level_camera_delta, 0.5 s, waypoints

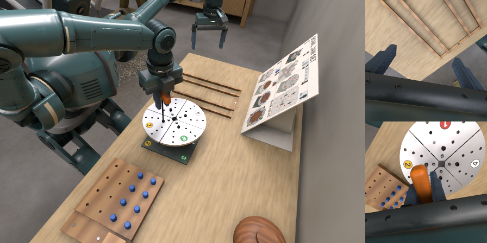R -42 429 455, 1 100 1, 84 -1 55, 17. L 122 414 796, 1 100 1, -99 1 -15, 106. Base. Camera 617, 4 75 67, 100 -5 0

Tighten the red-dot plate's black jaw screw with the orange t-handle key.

R499483500500443501483 L500500500 B500500500
